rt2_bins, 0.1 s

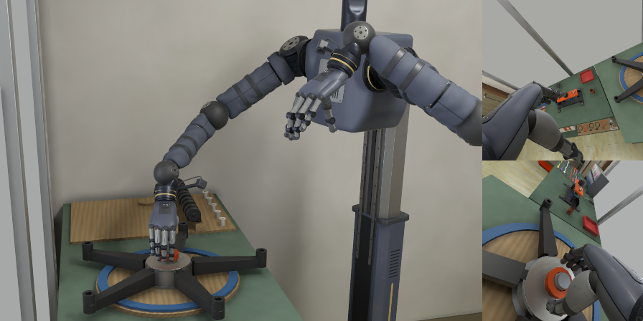R 591 -85 97, 0 0 -100, 47 88 0, 70, tips 15 4 124, 21 89 125, 4 89 126, -12 90 122, -28 92 108. L 440 329 509, 0 0 -100, -100 0 0, 96, tips 15 12 123, 21 -106 124, 4 -106 125, -13 -107 122, -28 -104 102. Base. Camera 1241 1353 796, -50 -82 -27, -86 52 2

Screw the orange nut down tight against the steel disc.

0 128 128 127 128 128 128 68 128 128 128 128 128 128 128 128 128 128 128 128 128 128 128 128 128 128 128 128 128 0 128 128 128 128 128 128 128 128 128 128 128 128 128 128 128 128 128 128
